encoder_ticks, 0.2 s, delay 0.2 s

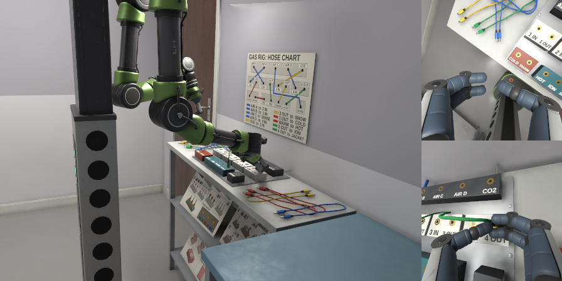R joints -10 -6 80 72 -52 42, 523 -39 903, 64 27 -72, 15 -96 -23, 0, tips 0 -7 127, 12 8 129, -12 2 126. L joints 25 -15 130 25 -104 99, 356 340 1062, 0 30 -95, 46 -85 -27, 16, tips 0 17 129, 12 -16 131, -12 -16 131. Torso joints 814. Base. Camera -215 -1118 1334, 41 88 -24, 91 -42 3
1939,1976,2960,2872,1460,2523,0,0,-7,127,12,8,129,-12,2,126,2327,1876,3527,2332,861,3169,16,0,17,129,12,-16,131,-12,-16,131,814,0,0,2048

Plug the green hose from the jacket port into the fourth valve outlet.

1942,1941,3041,2837,1443,2577,18,0,-18,130,12,17,130,-12,16,130,2328,1876,3528,2332,861,3169,16,0,17,129,12,-16,130,-12,-16,130,814,0,0,2048
